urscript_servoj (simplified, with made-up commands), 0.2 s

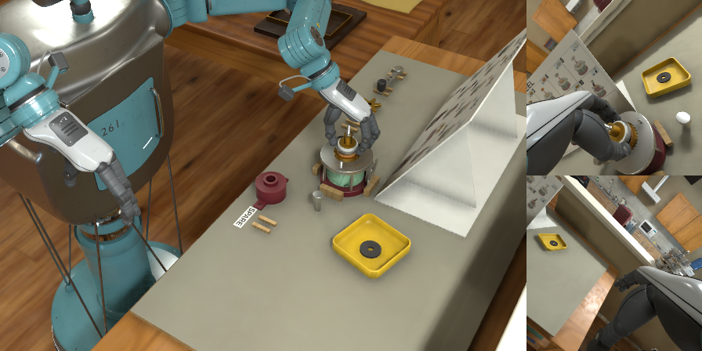R joints 141 69 -83 119 -85 98 -130, 433 -305 316, 0 0 -100, 100 0 0, 96, tips 15 -12 123, 21 106 124, 4 106 125. L joints 103 44 -85 111 57 -88 78, 569 194 111, 0 0 -100, -98 -21 0, 40, tips 15 -18 125, 24 -73 126, 7 -73 125. Torso joints 223. Base. Camera 993 -702 944, -42 60 -68, 83 55 -3
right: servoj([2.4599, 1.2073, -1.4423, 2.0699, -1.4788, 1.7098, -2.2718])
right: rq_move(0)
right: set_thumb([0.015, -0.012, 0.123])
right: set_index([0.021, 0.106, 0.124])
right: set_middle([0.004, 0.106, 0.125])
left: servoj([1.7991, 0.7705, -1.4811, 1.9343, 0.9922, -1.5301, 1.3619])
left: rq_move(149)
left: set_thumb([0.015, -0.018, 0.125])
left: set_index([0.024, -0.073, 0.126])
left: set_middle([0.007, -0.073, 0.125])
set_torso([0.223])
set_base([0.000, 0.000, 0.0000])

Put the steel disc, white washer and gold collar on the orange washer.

left: servoj([1.7868, 0.7714, -1.4857, 1.9370, 0.9786, -1.5234, 1.3679])
left: rq_move(187)
left: set_thumb([0.015, -0.026, 0.124])
left: set_index([0.023, -0.068, 0.125])
left: set_middle([0.006, -0.069, 0.124])
